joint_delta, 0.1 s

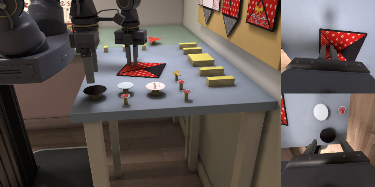R joints -25 24 -46 137 -5 20 -12, 292 -271 78, 0 1 -100, 0 -100 -1, 78. L joints -48 61 -24 102 8 31 99, 407 -22 22, 0 0 -100, 95 -31 0, 14. Torso joints 534. Camera 399 -920 313, 3 90 -43, 100 -6 -4

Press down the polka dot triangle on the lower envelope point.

L516492497514496488484500
